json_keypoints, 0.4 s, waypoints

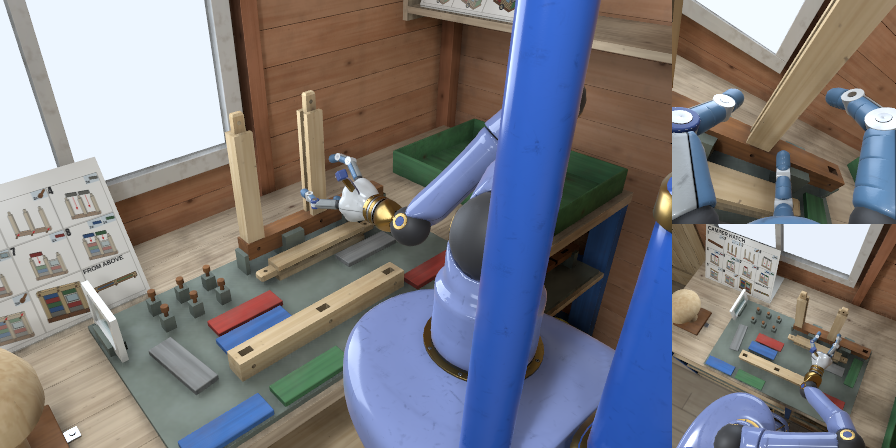R 593 -146 954, 100 1 -4, 1 -100 3, 94, tips 0 -54 146, 48 28 147, -49 27 146. Base. Camera -272 500 1519, 67 -52 -53, -63 -78 -3
{"arm": {"points": [473.4, -146.3, 958.4, 592.9, -88.5, 951.6, 593.8, -202.6, 955.5], "thumb": [0.0, -53.5, 146.2], "index": [47.7, 27.9, 146.6], "middle": [-49.3, 27.3, 146.1]}, "base": [0.0, 0.0, 0.000]}

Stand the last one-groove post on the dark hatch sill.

{"arm": {"points": [450.2, -122.3, 971.9, 546.8, -45.6, 915.5, 578.0, -162.8, 951.0], "thumb": [0.0, -60.7, 146.6], "index": [52.7, 30.9, 146.6], "middle": [-53.3, 30.3, 146.1]}, "base": [0.1, 0.0, 0.000]}
